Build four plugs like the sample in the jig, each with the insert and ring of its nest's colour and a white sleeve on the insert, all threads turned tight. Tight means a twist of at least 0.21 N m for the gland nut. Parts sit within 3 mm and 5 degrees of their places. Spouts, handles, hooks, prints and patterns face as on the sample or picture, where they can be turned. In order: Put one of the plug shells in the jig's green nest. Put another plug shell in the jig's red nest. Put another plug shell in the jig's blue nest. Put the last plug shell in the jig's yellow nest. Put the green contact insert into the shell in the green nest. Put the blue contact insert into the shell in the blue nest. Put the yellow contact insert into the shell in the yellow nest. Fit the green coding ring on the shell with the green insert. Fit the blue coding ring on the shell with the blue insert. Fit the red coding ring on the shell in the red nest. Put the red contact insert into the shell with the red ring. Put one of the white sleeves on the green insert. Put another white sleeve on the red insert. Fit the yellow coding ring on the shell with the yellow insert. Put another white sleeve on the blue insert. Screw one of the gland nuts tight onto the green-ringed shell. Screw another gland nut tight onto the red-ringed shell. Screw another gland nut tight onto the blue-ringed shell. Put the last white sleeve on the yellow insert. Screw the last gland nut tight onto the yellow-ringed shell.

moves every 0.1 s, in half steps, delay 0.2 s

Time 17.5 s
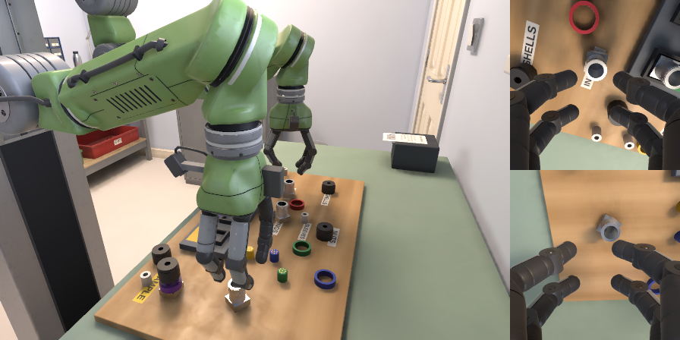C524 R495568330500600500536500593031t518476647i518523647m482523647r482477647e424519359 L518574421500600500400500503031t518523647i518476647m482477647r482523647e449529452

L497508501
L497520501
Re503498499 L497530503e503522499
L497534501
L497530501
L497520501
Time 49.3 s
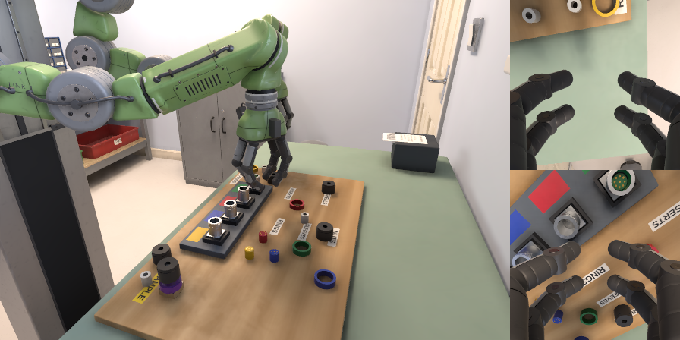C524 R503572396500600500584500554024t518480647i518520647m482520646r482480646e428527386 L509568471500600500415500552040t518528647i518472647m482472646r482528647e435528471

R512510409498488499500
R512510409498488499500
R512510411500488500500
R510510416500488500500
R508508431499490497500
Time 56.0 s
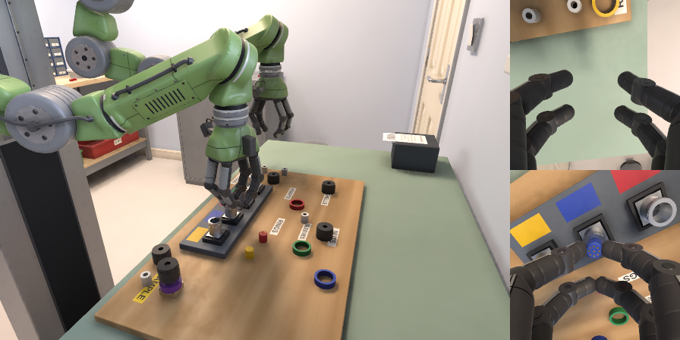C524 R490575383500600500573500569011t518487646i518513646m482506643r482494643e415533380 L509568471500600500415500552040t518528647i518472647m482472646r482528647e435528471

Rt500499500m500501500r500499500
Rt500499500i500502500m500502500r500498500
Rt500498500i500502500m500503500r500497500
R497496501t500495500i500505500m500506501r500494501
R498494499m500508502r500492502
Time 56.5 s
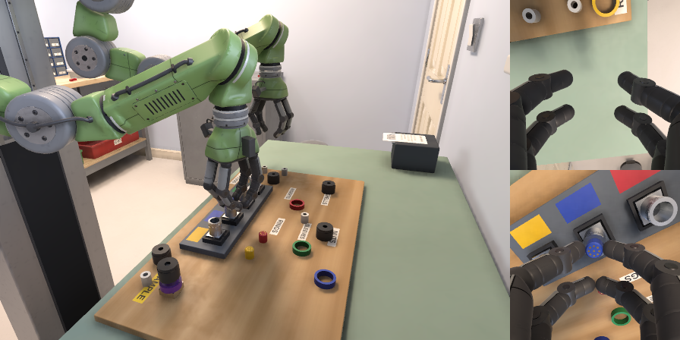C524 R489576383500600500574500568015t518484647i518515647m482508644r482492644e415533380 L509568471500600500415500552040t518528647i518472647m482472646r482528647e435528471

R498486493500502500500m500508502r500492502
R502478482500506500500m500507502r500493502
R512484455500510500500
R524498430500514500500
R529514415500514500500
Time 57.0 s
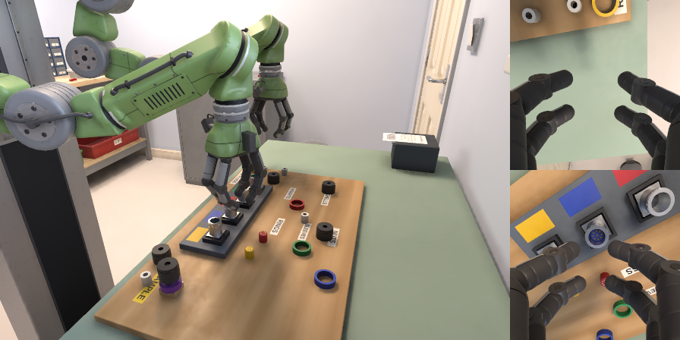C524 R490572381500600500576500565024t518480647i518520647m482518646r482482646e416532379 L509568471500600500415500552040t518528647i518472647m482472646r482528647e435528471

R529520410498512499500
R522518427499510497500m500501500r500499500
R514514450499508497500
R505506474
hold
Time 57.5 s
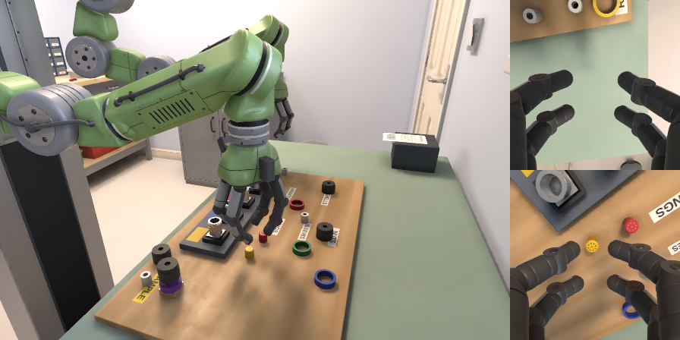C524 R498577360500600500583500556024t518480647i518520647m482519646r482481646e423531371 L509568471500600500415500552040t518528647i518472647m482472646r482528647e435528471

hold
R497500501500500500500
R498502499
R498514499
R498528499
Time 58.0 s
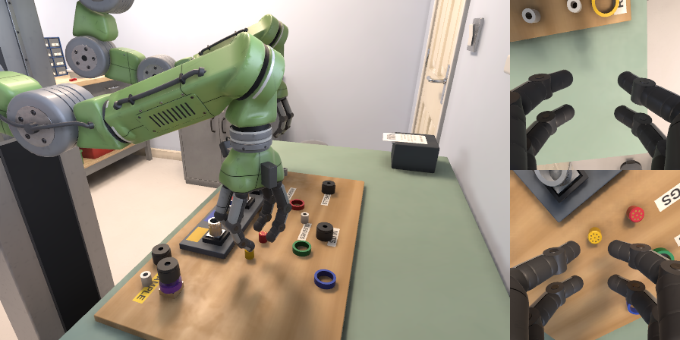C524 R498577359500600500583500556024t518480647i518520647m482520646r482480646e424531370 L509568471500600500415500552040t518528647i518472647m482472646r482528647e435528471

R497534501
R498532499
R498526499
R498518499
R496510500
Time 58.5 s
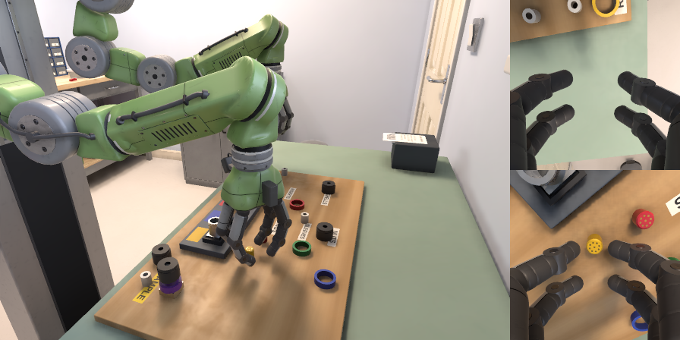C524 R498585358500600500583500556024t518480647i518520647m482520646r482480646e423534370 L509568471500600500415500552040t518528647i518472647m482472646r482528647e435528471

hold
hold
hold
R498498499t500506500i500495500m500496500r500504500
hold
Rt500506500i500495500m500496500r500504500
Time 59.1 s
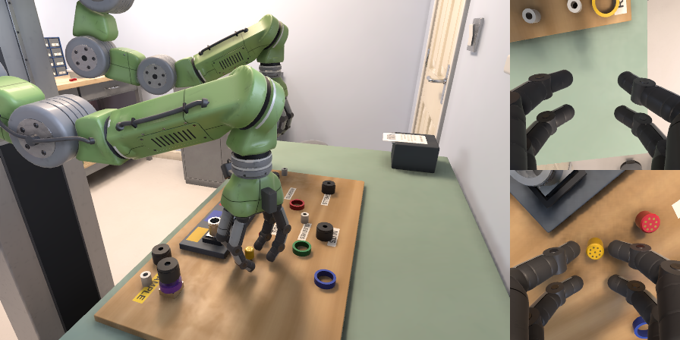C524 R498587358500600500583500556024t518480647i518520647m482520646r482480646e423536370 L509568471500600500415500552040t518528647i518472647m482472646r482528647e435528471

Rt500504500i500495500m500495500r500505500
hold
Rt500504498i500495498m500496499r500504499
Rt500507497i500490496m500493497r500507497
Rt500509496i500487495m500491496r500509496
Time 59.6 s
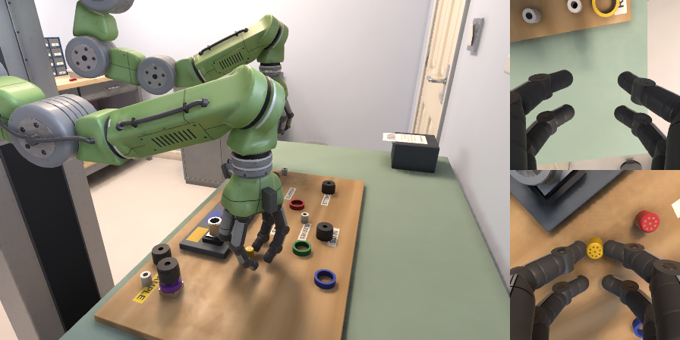C524 R498587358500600500583500556013t518486647i518515647m482514646r482486646e423535370 L509568471500600500415500552040t518528647i518472647m482472646r482528647e435528471

R497492501i500488494m500492496r500508496
R495478502i500487494
R485460507
R471444515t500509496i500488495
R457436525
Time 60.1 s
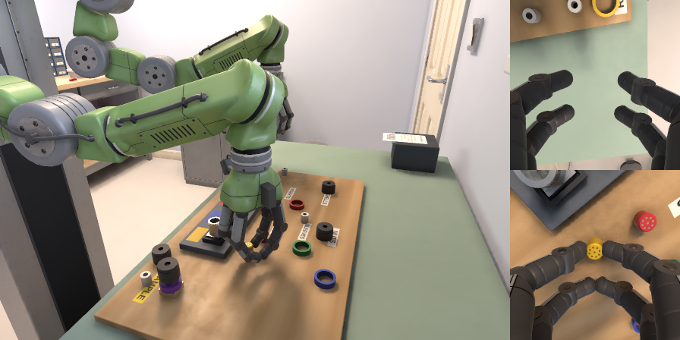C524 R498584359500600500583500556011t518487647i518513646m482507643r482493643e422535370 L509568471500600500415500552040t518528647i518472647m482472646r482528647e435528471

R445436533
R443448532
R452468527
R468486518
R486496510
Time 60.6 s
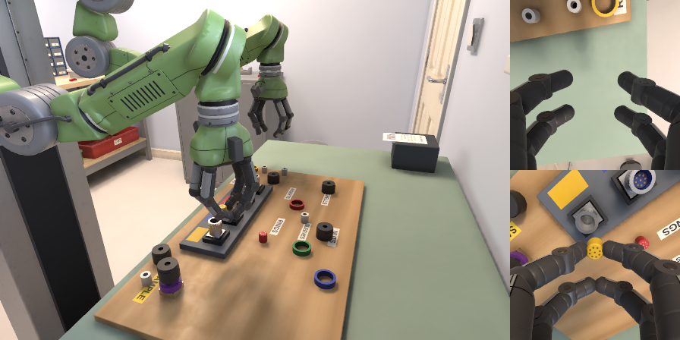C524 R486569366501600500583499556011t518487646i518514646m482507643r482493643e413532373 L509568471500600500415500552040t518528647i518472647m482472646r482528647e435528471

hold
hold
hold
R496508499
R494520500
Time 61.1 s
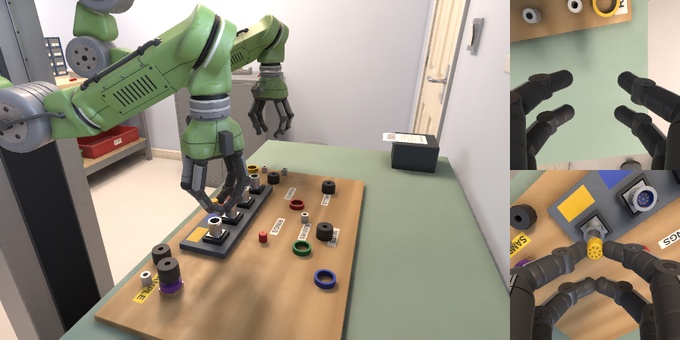C524 R483568368500600500583500556011t518487646i518514646m482507643r482493643e410531375 L509568471500600500415500552040t518528647i518472647m482472646r482528647e435528471

R496522500
R498518499
R498514499
R498512499
R498512499
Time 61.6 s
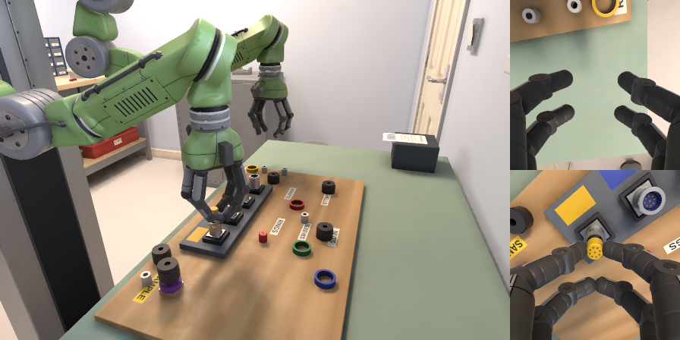C524 R483573368500600500583500556011t518487646i518514646m482507643r482493643e410534375 L509568471500600500415500552040t518528647i518472647m482472646r482528647e435528471

R497512501
hold
hold
hold
R496500499500502500500t500504498i500494498m500499499r500501499
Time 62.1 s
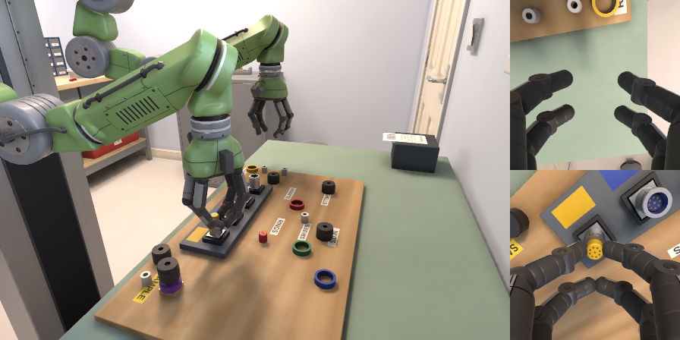C524 R483576368500600500583500556011t518487646i518514646m482507643r482493643e409536375 L509568471500600500415500552040t518528647i518472647m482472646r482528647e435528471

R496500499500504500500t500499500i500499500m500499500r500501500
Ri500501500m500501500r500499500
Rt500499500i500502500m500502500r500498500
R498498499t500498500i500502500m500503500r500497500
Rt500497500i500503500m500503500r500497500
Rt500492500i500508500m500511502r500489502
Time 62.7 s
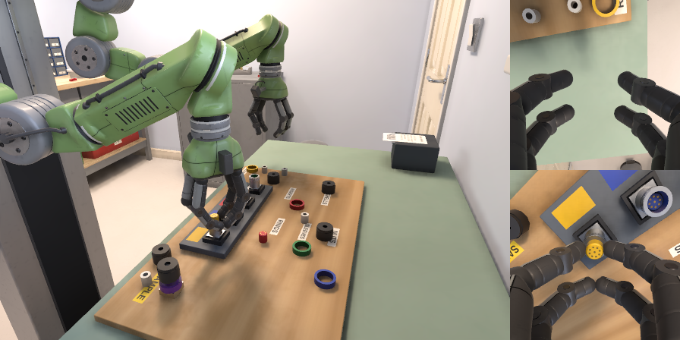C524 R483576368500600500584500554014t518485647i518515646m482508643r482492643e409536375 L509568471500600500415500552040t518528647i518472647m482472646r482528647e435528471

R498494499t500489500i500512500m500516503r500484503
R501486498i500510500m500515503r500485503
R507480498500502500500t500494500i500506500m500511502r500489502
R525480496500508500500
R546484491500514500500
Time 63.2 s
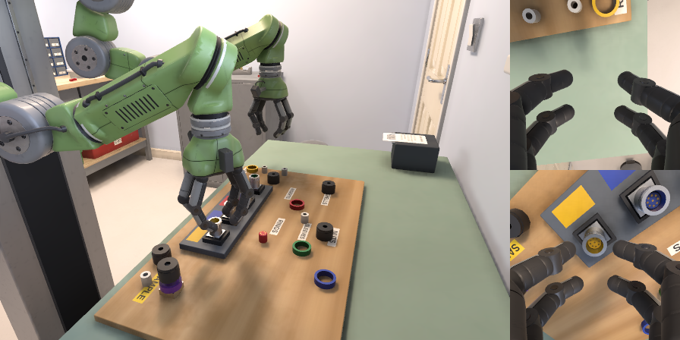C524 R483574368500600500584500554036t518474647i518526647m482522646r482478646e410535375 L509568471500600500415500552040t518528647i518472647m482472646r482528647e435528471

R569494487500522500500e563464491 Le502502501
R585504484501530498500e574462489
R591510484501536498500
R589516484501538498500
R578518486500536496500
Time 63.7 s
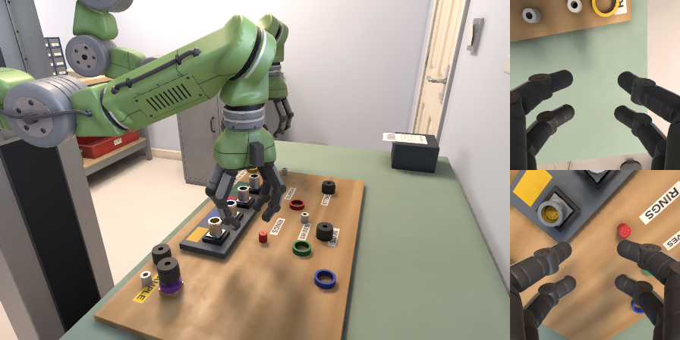C524 R498572365499600500592501540040t518472647i518528647m482527646r482473646e424528373 L509568471500600500415500552040t518528647i518472647m482472646r482528647e435528471

R562522489500532496500
R543520492500526496500
R527516495499518497500
R511510498
R502502501501502498500
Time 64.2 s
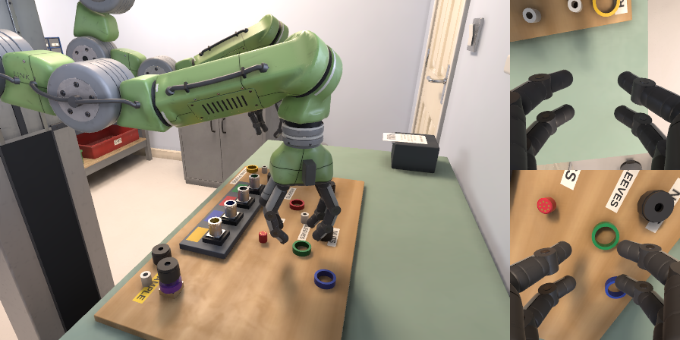C524 R517578362499600500599501510040t518472647i518528647m482527646r482473646e441522370 L509568471500600500415500552040t518528647i518472647m482472646r482528647e435528471

R498498499
hold
R498500499
R497514501
R497526501
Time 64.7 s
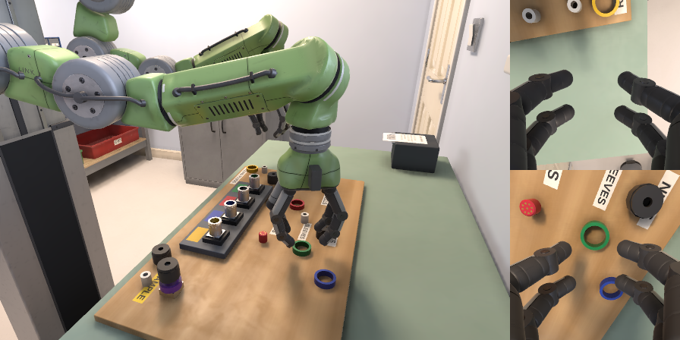C524 R519579361500600500600500507040t518472647i518528647m482527646r482473646e443521370 L509568471500600500415500552040t518528647i518472647m482472646r482528647e435528471

R496534499
R496534499
R496528499
R498516499
R498506499
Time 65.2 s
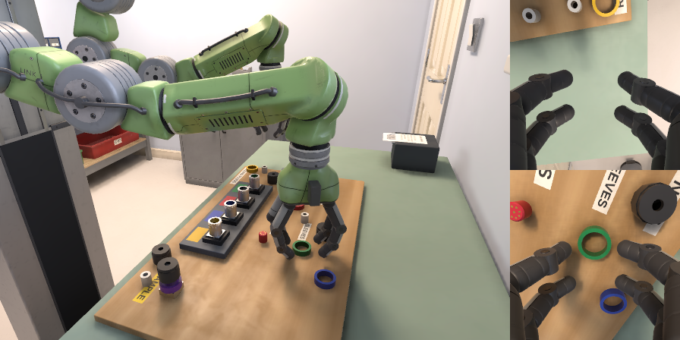C524 R519586362499600500600500507040t518472647i518528647m482527646r482473646e442523370 L509568471500600500415500552040t518528647i518472647m482472646r482528647e435528471

R496502500
hold
hold
Rt500503500i500497500m500498500r500503500
Rt500509500i500492500m500492500r500508500
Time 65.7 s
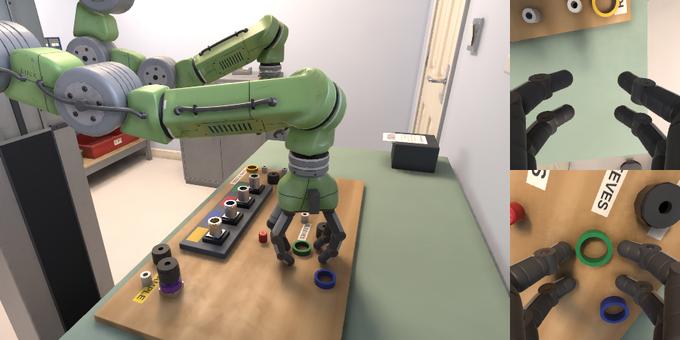C524 R519588362500600500600500507041t518472647i518528646m482528646r482473646e442524370 L509568471500600500415500552040t518528647i518472647m482472646r482528647e435528471

Rt500512500i500488500m500488500r500512500
Rt500512500i500488500m500488500r500512500
Rt500501500i500498500m500495500r500504500
Rt500504497i500493497m500498498r500502498
Rt500507496i500487495m500495497r500505497
Rt500510496i500484495m500492496r500508496
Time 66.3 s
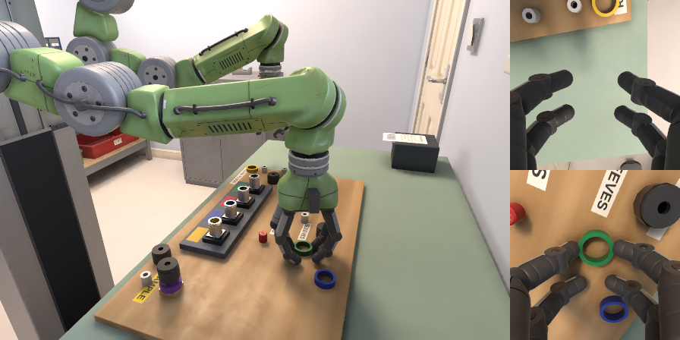C524 R519588362500600500600500507028t518479648i518523648m482516647r482485647e442524370 L509568471500600500415500552040t518528647i518472647m482472646r482528647e435528471

Ri500485495
R495492502t500511497i500484495m500495498r500505498
R492484510
R488474526501494498500m500499500
R482472542500484500500
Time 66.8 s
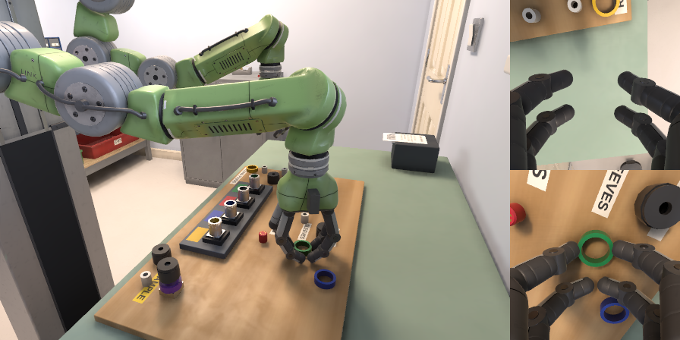C524 R519588362500600500600500506027t518480646i518523646m482509643r482492643e442524370 L509568471500600500415500552040t518528647i518472647m482472646r482528647e435528471

R477468562500474500500
R472464575500468500500
R470464581500462500500
R471464583500458500500
R471466585499456502500
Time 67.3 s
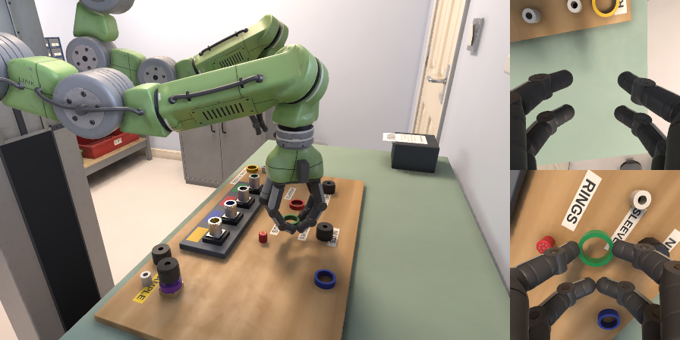C524 R515580375501600500597499523027t518480647i518523646m482508643r482493642e437526376 L509568471500600500415500552040t518528647i518472647m482472646r482528647e435528471

R469468584499456502500
R468472586500456500500
R470474587502458501500
R472478577501462503500
R477486564500466500500
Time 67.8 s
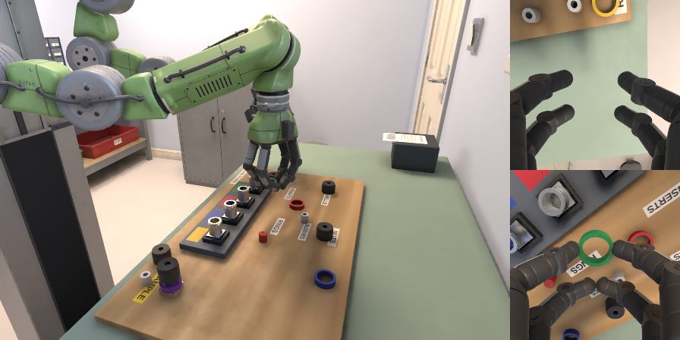C524 R507572398501600500580500560027t518480647i518523646m482508643r482493642e432526387 L509568471500600500415500552040t518528647i518472647m482472646r482528647e435528471

R482492549500474500500
R486496533502482501500
R491498518502490501500
hold
hold
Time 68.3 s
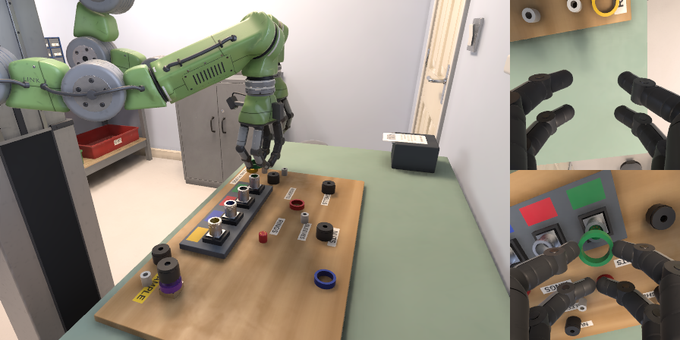C524 R502569414500600500560500580027t518480647i518523646m482508643r482493642e429524393 L509568472500600500415500552040t518528647i518472647m482472646r482528647e435528471

hold
hold
R495512496
R493524495
R495526496
R496520499
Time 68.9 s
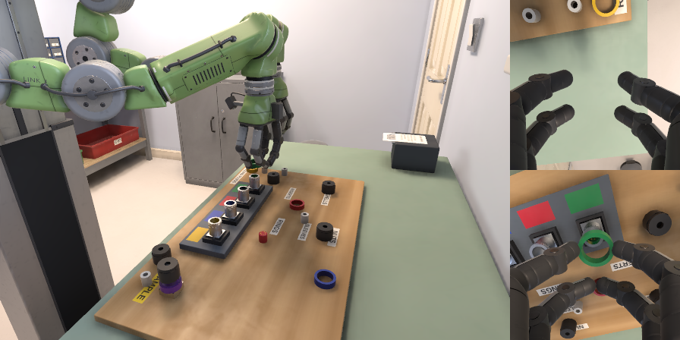C524 R502570415500600500559500581027t518480647i518523646m482508643r482493642e429525394 L509568471500600500415500552040t518528647i518472647m482472646r482528647e435528471

R498514499
R496512499
R498510499
R496512499
R496514499e502500501
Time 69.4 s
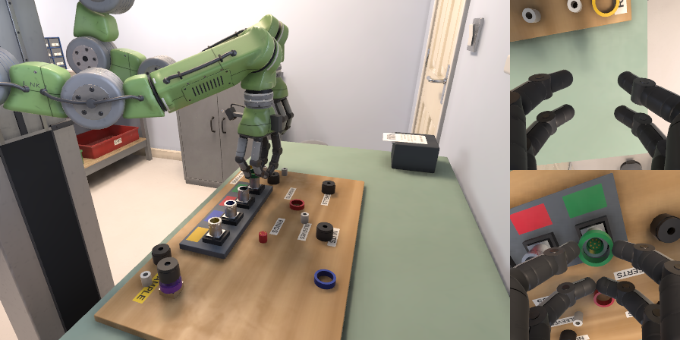C524 R501575415500600500559500581027t518480647i518523646m482508643r482493642e428528393 L509568471500600500415500552040t518528647i518472647m482472646r482528647e435528471

R496516499e500502500
R498518499e500504500
R498518499
R498512499
R496506499
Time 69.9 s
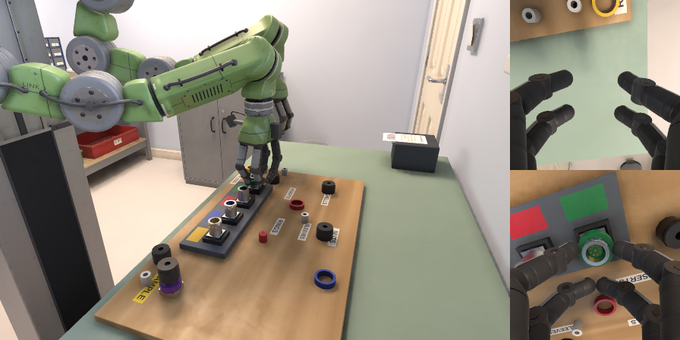C524 R501580415500600500559500581027t518480647i518523646m482508643r482493642e428529393 L509568471500600500415500552040t518528647i518472647m482472646r482528647e435528471

hold
hold
hold
R498500499500498500500t500508497i500488497
R498500499500496500500t500503499i500496499
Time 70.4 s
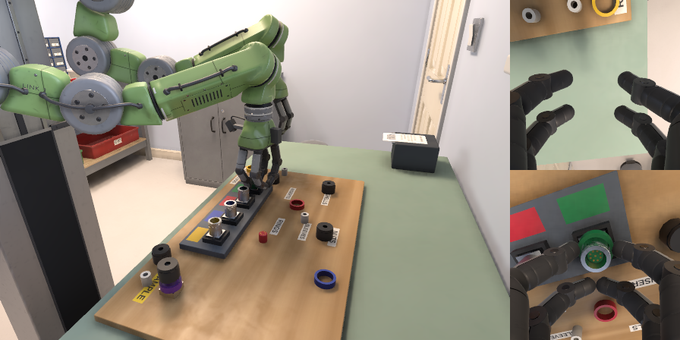C524 R501582415500600500559500581027t518480647i518523646m482508643r482493642e427530393 L509568471500600500415500552040t518528647i518472647m482472646r482528647e435528471

Rt500499500i500501500m500501500r500499500
Rt500499500i500501500m500502500r500498500
Rt500498500i500502500m500503500r500497500
Rt500498500i500502500m500503500r500497500
R499498497t500494500i500505500m500509502r500491502
R498494499i500506500m500513503r500486503
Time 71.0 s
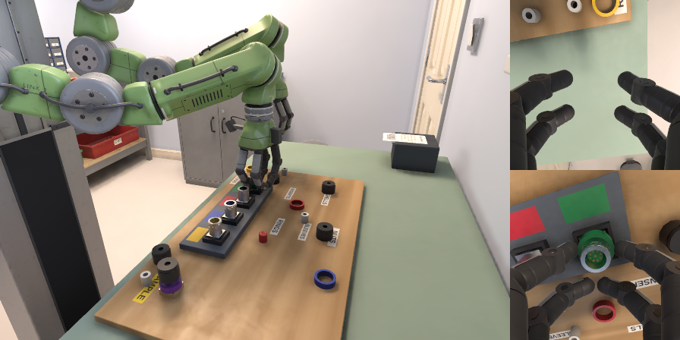C524 R501582415500600500558500582031t518478647i518525647m482510643r482491642e428530393 L509568471500600500415500552040t518528647i518472647m482472646r482528647e435528471

R498486499i500503500m500514503r500486504
R496478499500498500500i500500499r500489503
R500466494500486500500i500498500m500506502
R507458486500470500500r500496501
R517458466500452500500m500502501r500498500
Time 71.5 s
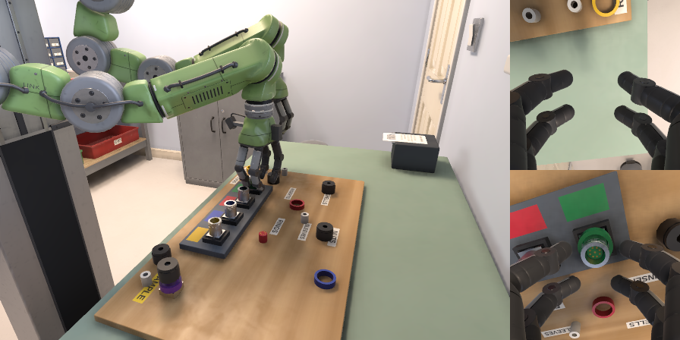C524 R501580415500600500557500582042t518472647i518530647m482524646r482476646e428529393 L509568471500600500415500552040t518528647i518472647m482472646r482528647e435528471

R525466443500438500500m500501500
R531480433500424500500r500499500
R532490431500416500500
R527500431500414500500
R525504432501414498500
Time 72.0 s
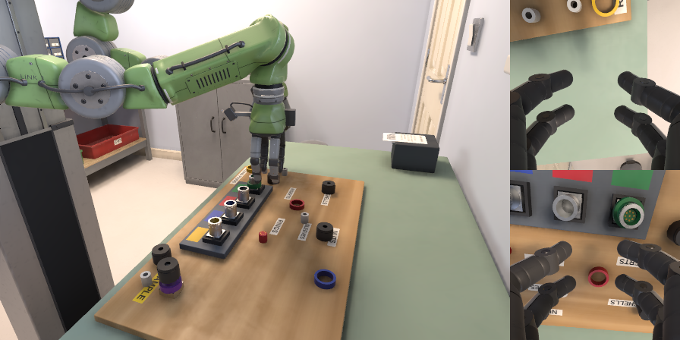C524 R507571404500600500513500599040t518472647i518528647m482528647r482473647e432521389 L509568472500600500415500552040t518528647i518472647m482472646r482528647e435528471

R523506432499412497500
R521508431498412499500
R519510430500414500500e520472469
R518512428501414498500
R517512425499414497500
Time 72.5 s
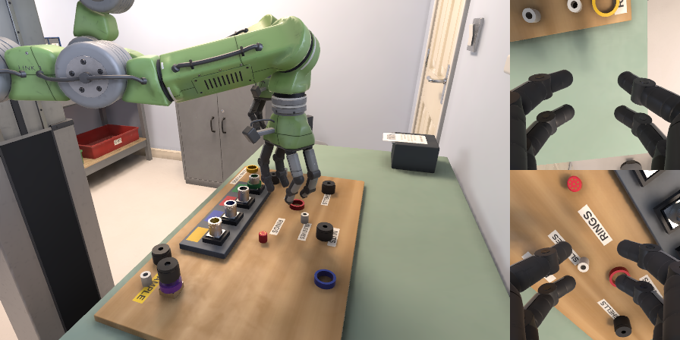C524 R515572386499600500437499578040t518472647i518528647m482528647r482472647e438515381 L509568471500600500415500552040t518528647i518472647m482472646r482528647e435528471

R515514425498414499500e521490465
R516512423501412498500e524490464
R516514423501414498500e523494461 Le504500500
R513510430499422497500e521490465 Le503496499
R509508440498432499500
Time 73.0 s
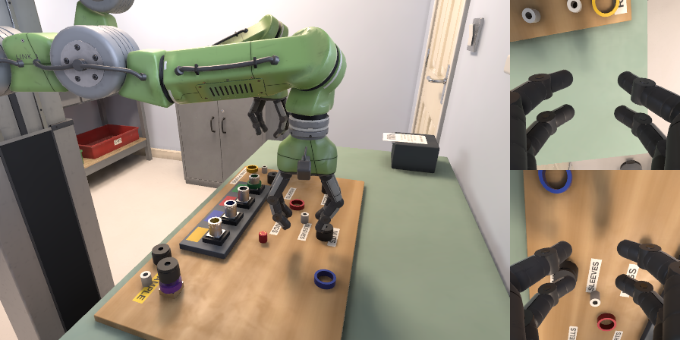C524 R520576366499600500400499509040t518472647i518528647m482528647r482472647e443511372 L509568471500600500415500552040t518528647i518472647m482472646r482528647e435528471

R506504453500448500500
R504502467501464498500
R500500483499482497500
hold
hold
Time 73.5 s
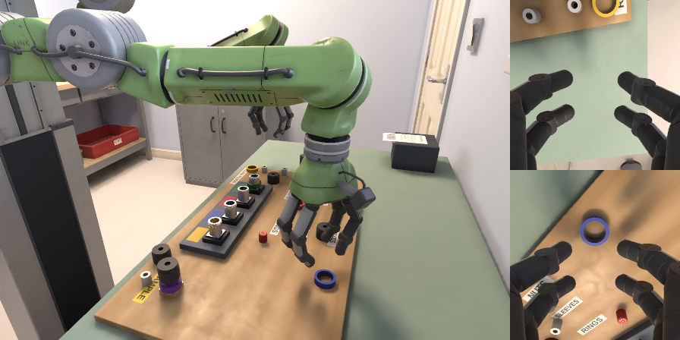C524 R523579351499600500411500454040t518472647i518528647m482528647r482472647e448506365 L509568471500600500415500552040t518528647i518472647m482472646r482528647e435528471

hold
R497514501
R497528501
R497534501
R498532499
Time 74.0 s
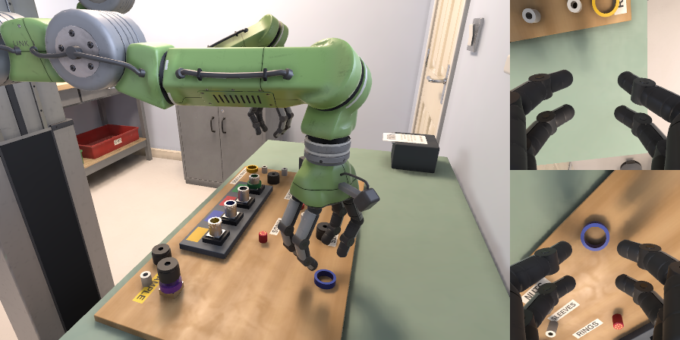C524 R523580351500600500412500452040t518472647i518528647m482528647r482472647e448507365 L509568471500600500415500552040t518528647i518472647m482472646r482528647e435528471

R496526500
R496516499
R496508500
hold
R496500500
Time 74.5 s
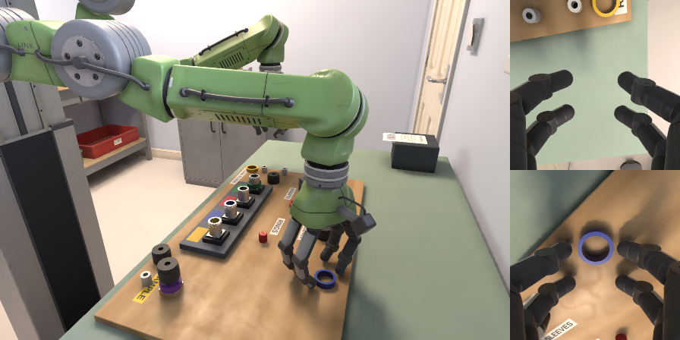C524 R524588351500600500412500452040t518472647i518528647m482528647r482472647e449509365 L509568471500600500415500552040t518528647i518472647m482472646r482528647e435528471

hold
hold
Rt500504500i500497500m500497500r500503500
Rt500509500i500491500m500491500r500508500
Rt500513500i500487500m500488500r500512500
Rt500512500i500487500m500488500r500512500
